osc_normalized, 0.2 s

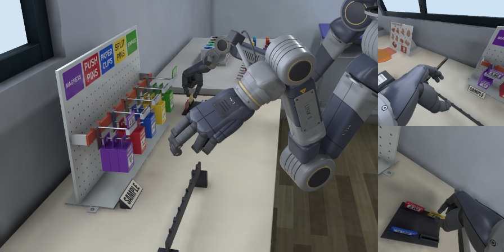R 631 -408 846, 9 -2 -100, 98 -17 9, 3, tips 15 34 125, 16 60 126, 6 44 74, -10 40 66, -21 39 60. L 452 369 1033, 45 -35 -82, -62 -79 0, 59, tips 15 -10 124, 24 -84 125, 6 -84 126, -10 -40 66, -22 -39 59. Base. Camera 283 1089 1388, 22 -89 -40, -97 -22 -3

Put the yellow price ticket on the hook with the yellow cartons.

[0.001, 0.000, -0.024, 0.000, 0.000, 0.000, 1.00, 0.001, 0.025, 0.000, 0.004, -0.025, 0.001, 0.000, 0.000, 0.000, 0.000, 0.000, 0.000, 0.000, 0.000, 0.000, 0.000, 0.000, 0.000, 0.000, 0.000, 0.000, -0.22, 0.000, 0.000, 0.000, 0.000, 0.000, 0.000, 0.000, 0.000, 0.000, 0.000, 0.000, 0.000, 0.000, 0.000, 0.000, 0.000, 0.000, 0.000]
